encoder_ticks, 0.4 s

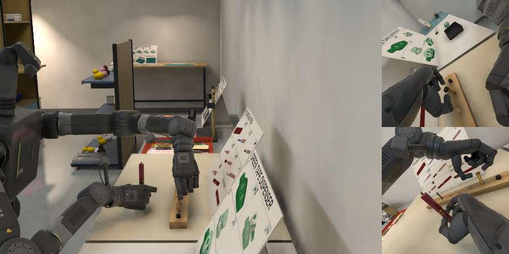R joints 51 42 -60 125 -160 35 -62, 471 27 50, 5 95 -29, 100 -6 -3, 2, tips 18 34 106, 19 58 107, 7 45 63, -10 43 56, -22 41 51. L joints 100 7 -83 56 110 -64 -41, 598 -87 63, 1 -5 -100, -9 99 -6, 15, tips 17 -26 107, 17 -68 108, 6 -43 74, -10 -40 66, -21 -39 59. Torso joints 175. Base. Camera 673 -1421 582, -3 98 -22, 100 3 -1
2623,2522,1369,3469,228,2448,1344,2,18,34,106,19,58,107,7,45,63,-10,43,56,-22,41,51,3181,2130,1108,2691,3302,1326,1585,15,17,-26,107,17,-68,108,6,-43,74,-10,-40,66,-21,-39,59,175,0,0,2048

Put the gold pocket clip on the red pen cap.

2621,2521,1368,3467,227,2447,1344,0,20,54,95,23,39,94,7,45,63,-11,42,56,-21,41,51,3179,2129,1108,2690,3301,1327,1585,9,18,-31,107,18,-63,108,6,-43,73,-10,-40,66,-22,-39,59,175,0,0,2048
